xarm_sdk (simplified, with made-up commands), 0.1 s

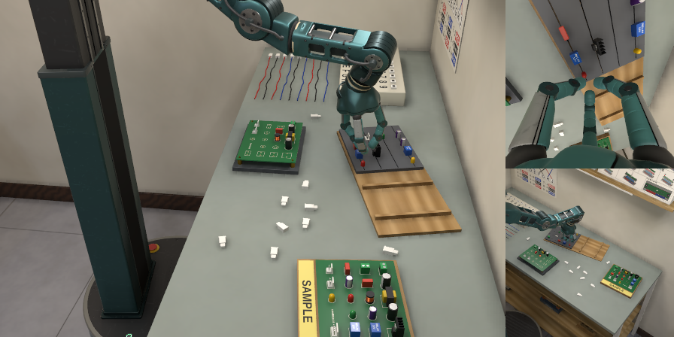R 568 -162 74, 20 -6 -98, 68 -71 18, 15, tips 0 -16 153, 14 8 153, -14 8 153. Base. Camera 357 -1232 715, -4 84 -55, 100 2 -4
arm.set_servo_cartesian([568.5, -162.4, 74.4, 169.5, -5.9, 44.6])
arm.set_gripper_position(87)
arm.move_thumb(0.0, -16.0, 152.6)
arm.move_index(13.7, 7.9, 152.6)
arm.move_middle(-13.7, 7.9, 152.7)
base.move(0.0, 0.0, 0.0)

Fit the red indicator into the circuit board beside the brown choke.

arm.set_servo_cartesian([567.6, -162.0, 74.2, 173.5, -9.8, 18.6])
arm.set_gripper_position(85)
arm.move_thumb(0.0, -16.3, 152.1)
arm.move_index(13.8, 7.5, 152.0)
arm.move_middle(-13.8, 7.5, 152.0)
